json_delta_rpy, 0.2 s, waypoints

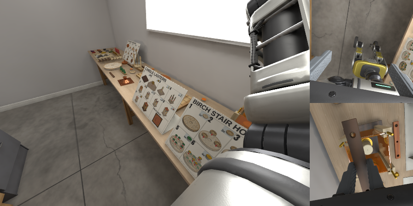R 89 -668 1092, 1 0 -100, 0 100 0, 21. L 305 152 1414, 0 0 -100, 0 -100 0, 110. Base. Head -35 40. Camera 110 -49 1372, 63 -44 -64, -57 -82 0

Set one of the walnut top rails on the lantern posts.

{"right": {"position": {"x": 9.4, "y": -16.3, "z": -10.0}, "grip": 0.00}, "left": {"position": {"x": 0.2, "y": 0.0, "z": -0.1}}, "base": {"forward": -0.2, "left": 0.0, "turn_left": 0.0}}
